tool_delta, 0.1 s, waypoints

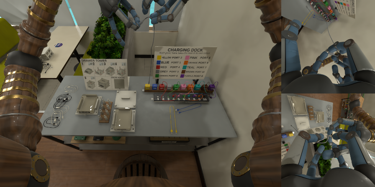R 39 166 511, -72 70 -2, -51 -50 70, 47, tips 0 -33 179, 34 0 179, 0 34 179, -33 0 179. L -7 214 512, 71 71 0, 2 -2 100, 9, tips 0 14 163, 115 0 177, 0 -15 163, -115 0 178. Base. Head 0 54. Camera 885, 0 81 58, 100 0 0

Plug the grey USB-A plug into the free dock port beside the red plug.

R500500521499497502491t500505500i496500500m500495500r506500500 L500500500500500500491t500496497i501500500m501507495r499500500 B500500500 E500504
